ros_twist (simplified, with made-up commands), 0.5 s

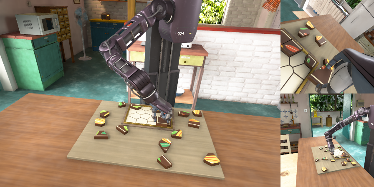R 437 -274 69, 1 0 -100, 43 90 1, 27, tips 13 12 104, 12 64 105, 5 38 52, -8 35 47, -18 35 43. Base. Camera 926 -572 497, -81 33 -48, 35 93 4

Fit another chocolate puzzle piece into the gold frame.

twist: {linear: {x: -0.153, y: -0.140, z: -0.018}, angular: {x: 0.00, y: 0.01, z: -0.05}}
gripper: {position: 0.011}
thumb: {thumb_x: 0.000, thumb_y: 0.000, thumb_z: 0.000}
index: {index_x: 0.000, index_y: 0.000, index_z: 0.000}
middle: {middle_x: 0.000, middle_y: 0.000, middle_z: 0.000}
ring: {ring_x: 0.000, ring_y: 0.000, ring_z: 0.000}
little: {little_x: 0.000, little_y: 0.000, little_z: 0.000}
cmd_vel: {linear: {x: 0.000, y: 0.000}, angular: {z: 0.000}}
